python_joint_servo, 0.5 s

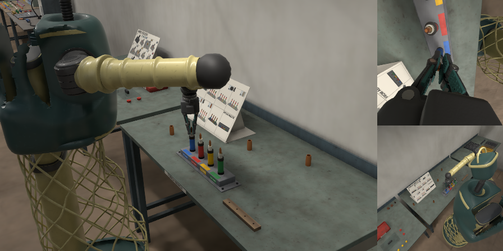R joints 98 34 64 130 81 69 16, 508 -41 154, 0 0 -100, -99 17 0, 8. Torso joints 818. Base. Camera 252 -1682 957, 13 89 -43, 98 -17 -5
arm.servo_j([1.713, 0.599, 1.109, 2.266, 1.414, 1.205, 0.271])
arm.gripper.move(0.008)
torso.move(0.818)
base.move(0.000, 0.000, 0.000)

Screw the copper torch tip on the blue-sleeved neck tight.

arm.servo_j([1.668, 0.606, 1.146, 2.274, 1.389, 1.238, 0.945])
arm.gripper.move(0.000)
torso.move(0.822)
